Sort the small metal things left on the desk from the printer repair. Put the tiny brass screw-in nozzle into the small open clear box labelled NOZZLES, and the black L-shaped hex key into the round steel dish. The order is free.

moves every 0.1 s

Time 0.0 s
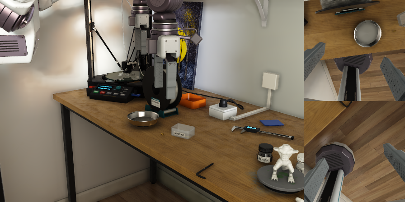C517 R504558463500600500523500403104e453459437 L486552593500600500523500403104e442469632

R499499501 L498499501
R498499500
R498498497500501499500
R498496490500502499500
R498495483500503498500
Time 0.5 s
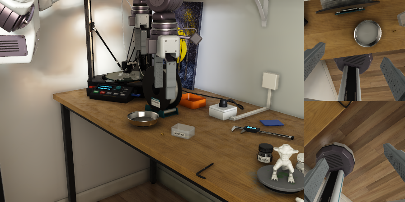C517 R504558462501600500522500402104e452459436 L486552593500600500523500403104e442469632

R498494476499504497500
R496493470499505497500e486499487
R494493464500506497500e483500484
R492494460500507497500e479503480 L499500501
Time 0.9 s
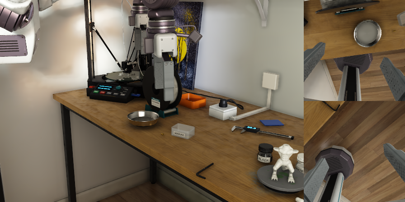C517 R503556450504600500515499401104e446460430 L486552593500600500523500403104e442469632

R489497457500507496500e477507477
R485501456501508497500e475510476
R481506456502508498500e473514474
R477512459503507498500e473520473
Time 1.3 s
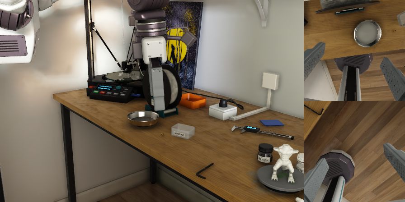C517 R498556433508600501505501400104e435464419 L486552593500600500523500403104e442469632

R475518464504506499500
R474524470504505500500
R474531478505504501500
R476537488506502501500e483540480
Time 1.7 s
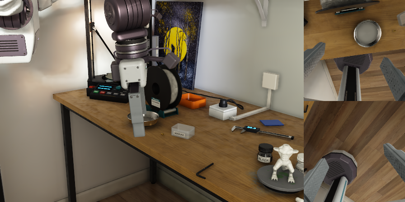C517 R488566420509599507498507400104e424475409 L486552593500600500523500403104e442469632

R477542498507500502500e487546482
R481545507507497502500e494550486
R485545515507495502500e500549491
R490546523506492502500e507551495
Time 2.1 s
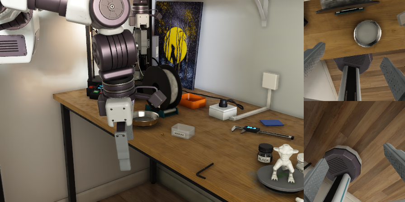C517 R481583422506598518500518402104e419493403 L486552593500600500523500403104e442469632

R496544530505490502500e515550501
R501541535503488502500e522548505
R505537537502487502500e526544510
R509531539501485501500e530537514
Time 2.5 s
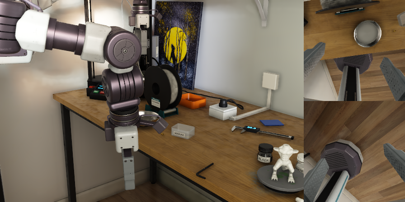C517 R481599432501597523513523404104e426511404 L486552593500600500523500403104e442469632

R513525539500483500500e532528517
R514519537498482499500e536523520
R516513535496482498500e537517522
R517509532495482497500e536512523
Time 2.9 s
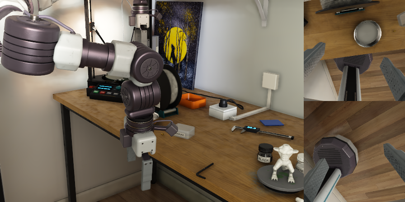C517 R488609449495598521538522410104e439520411 L486552593500600500523500403104e442469632

R519504528494483497500e536505524
R519500523494484497500e532501523
R519497519493485496500e530496522
R517495515493486496500e527495521
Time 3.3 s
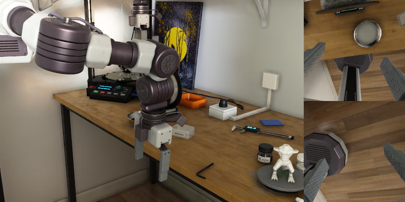C517 R496610458495599512558512419104e452521420 L486552593500600500523500403104e442469632

R516493512493487496500e523494519
R515493510494489497500e519494517
R513493507495492497500e517493515
R510493505496494498500
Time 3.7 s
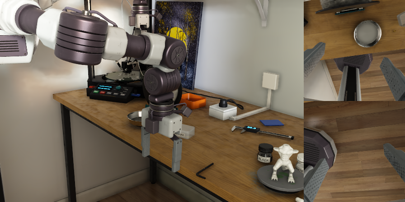C517 R502608462499600503570503429104e459518426 L486552593500600500523500403104e442469632

R506494503497495499500
R502497502498497499500
hold
R499499501
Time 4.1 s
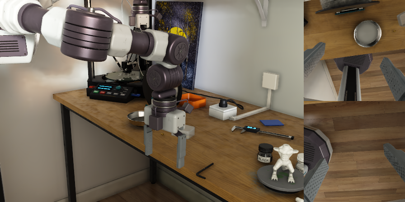C517 R504607463500600500573500432104e461517427 L486552593500600500523500403104e442469632

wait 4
R498498501
hold
R498498501
hold
hold
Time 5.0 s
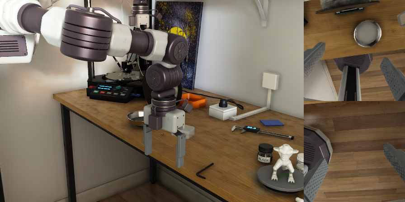C517 R504607463500600500573500432104e461517427 L486552593500600500523500403104e442469632

R507500505500500500460e509497510 L496499509500497500500e496497503
R516502510500500500460e517494519 L494499518500494500500e490492508
R529505517500500500460e526493531 L491499531500490500500e483488515
R537507521500500500460e530498541 L489500539500488500500e479487519
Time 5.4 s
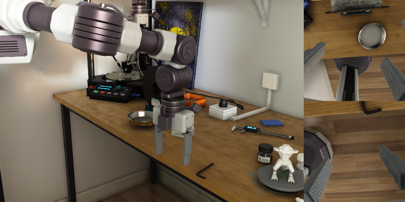C517 R512609467499600501573501432083e466515433 L484552601500600500532500405104e438466635

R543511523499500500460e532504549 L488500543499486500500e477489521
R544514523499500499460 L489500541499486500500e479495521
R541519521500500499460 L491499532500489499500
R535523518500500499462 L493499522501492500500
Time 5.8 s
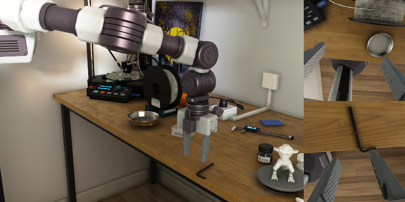C517 R529615476499600500573501432047e478517453 L481552615500600499548499412104e430464644

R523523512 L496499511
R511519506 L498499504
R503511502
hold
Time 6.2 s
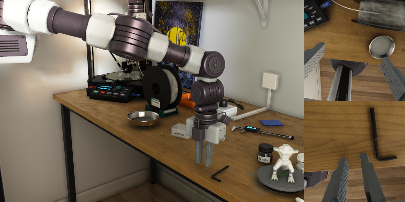C517 R535622478500600500573500432022e481523466 L480552617500600500549500413104e428464645

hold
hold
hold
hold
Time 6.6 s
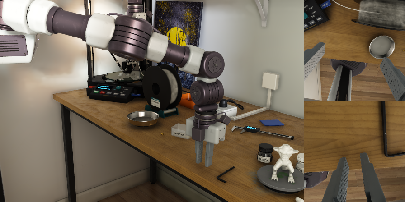C517 R535622478500600500573500432022e481523466 L480552617500600500549500413104e429464645

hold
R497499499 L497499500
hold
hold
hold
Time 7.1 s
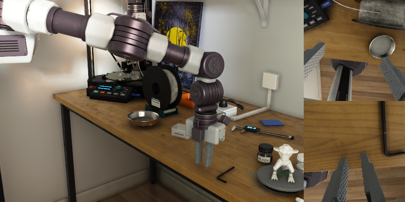C517 R534622478500600500573500432022e481523466 L480552617500600500549500413104e428464646

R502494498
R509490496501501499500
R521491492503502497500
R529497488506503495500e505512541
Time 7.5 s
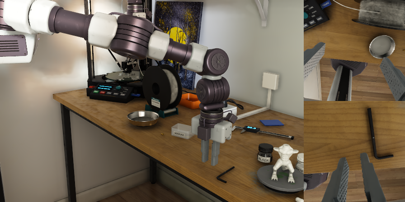C517 R540620475502600503572500431022e482523470 L480552617500600500549500413104e428464646

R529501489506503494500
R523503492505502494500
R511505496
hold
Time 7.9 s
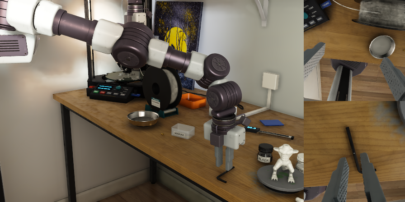C517 R549621472508599509570501429022e482529480 L480552617500600500549500413104e428464646

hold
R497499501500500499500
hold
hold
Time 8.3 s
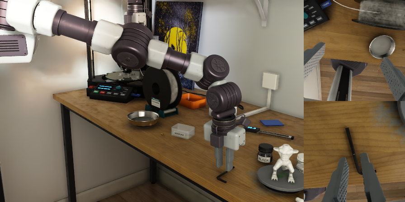C517 R549622473509599509570500429022e482530480 L480552617500600500549500413104e428464646

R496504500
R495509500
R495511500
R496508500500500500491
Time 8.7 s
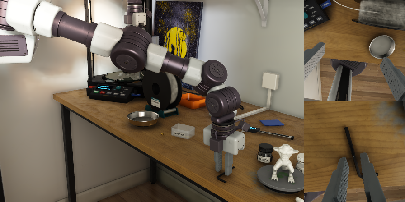C517 R549626472508599509570500429022e481532480 L480552617500600500549500413104e428464646

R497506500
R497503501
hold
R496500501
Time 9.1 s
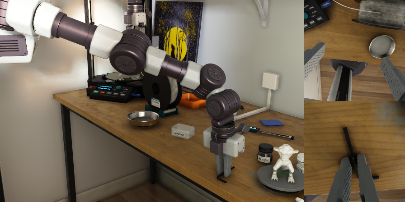C517 R549627472508599508570500429013e481534480 L480552617500600500549500413104e428464646

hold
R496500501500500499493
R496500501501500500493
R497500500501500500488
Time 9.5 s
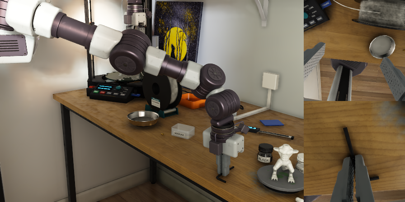C517 R549627473508599509570501429006e481534480 L480552617500600500549500413104e428464646

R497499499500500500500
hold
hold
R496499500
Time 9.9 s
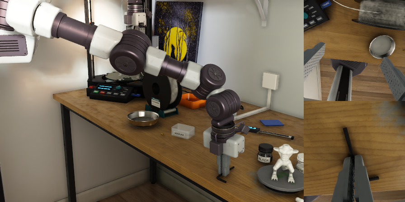C517 R549627473509599509570500429005e481534480 L480552617500600500549500413104e428464646

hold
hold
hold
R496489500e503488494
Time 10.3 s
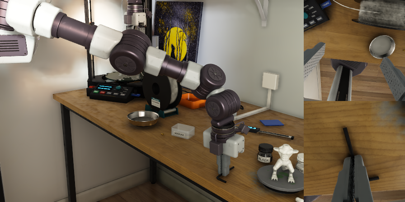C517 R549627472509599509570500429004e481534480 L480552617500600500549500413104e428464646

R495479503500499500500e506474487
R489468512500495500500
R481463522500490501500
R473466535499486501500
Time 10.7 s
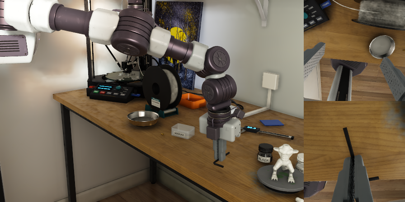C517 R545615478508599509576500435004e483520469 L480552617500600500549500413104e428464646

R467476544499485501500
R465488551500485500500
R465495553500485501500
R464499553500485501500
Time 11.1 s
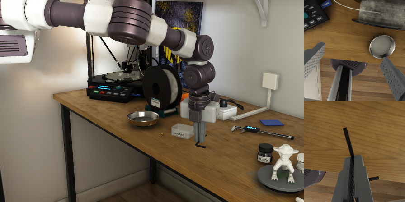C517 R533611498506599510588499453004e481512462 L480552617500600500549500413104e428464646

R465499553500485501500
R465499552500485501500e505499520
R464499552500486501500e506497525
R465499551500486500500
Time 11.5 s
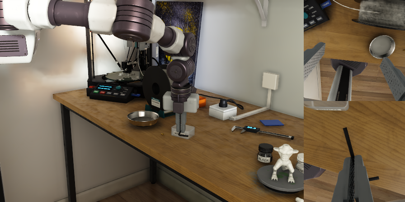C517 R521611516503599510595500469004e483511468 L480552617500600500549500413104e428464646

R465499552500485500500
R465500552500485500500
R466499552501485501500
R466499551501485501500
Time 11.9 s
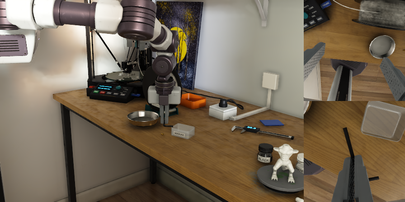C517 R506611539501599511600500491004e485512479 L480552617500600500549500413104e428464646

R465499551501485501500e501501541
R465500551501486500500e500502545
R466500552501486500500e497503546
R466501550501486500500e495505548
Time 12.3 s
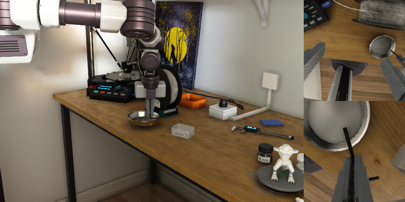C517 R493611560498599512599501511004e485513496 L480552617500600500549500413104e428464646

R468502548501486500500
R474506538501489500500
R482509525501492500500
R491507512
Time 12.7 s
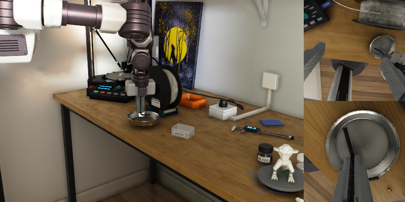C517 R484614574496599512597501525004e482515511 L480552618500600500549500413104e428464646

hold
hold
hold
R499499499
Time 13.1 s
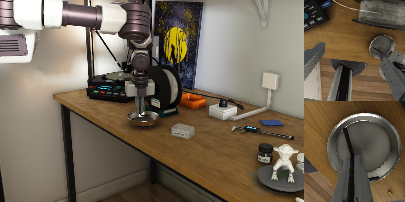C517 R484615574496599512597500525004e482516512 L480552617500600500549500413104e428464646

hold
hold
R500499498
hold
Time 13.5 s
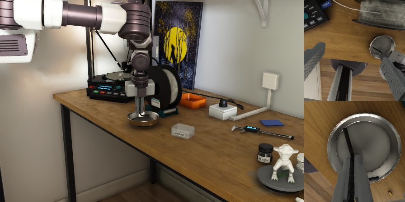C517 R484615574496599512597500525004e482516512 L480552618500600500549500413104e428464646

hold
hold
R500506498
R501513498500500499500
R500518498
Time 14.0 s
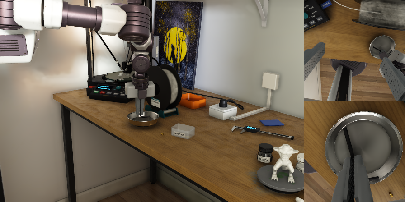C517 R484616574496599512597501525004e482518512 L480552617500600500549500413104e428464646

R500516499
R499513499
R500509499500500500510
R500504499500500500507
